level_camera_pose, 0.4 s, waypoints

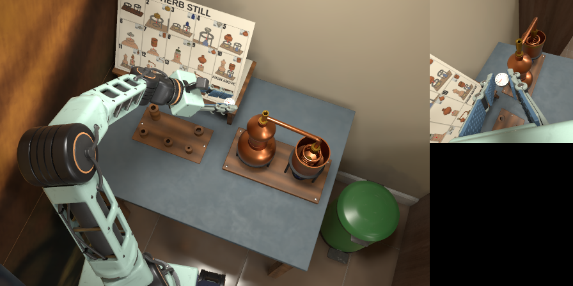R 33 1067 534, 70 68 20, 28 0 -96, 28. Base. Camera 1416, 0 93 36, 100 0 0
R508767383570568520528500404028 B500500500

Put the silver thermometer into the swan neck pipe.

R524750379571567520527500404001
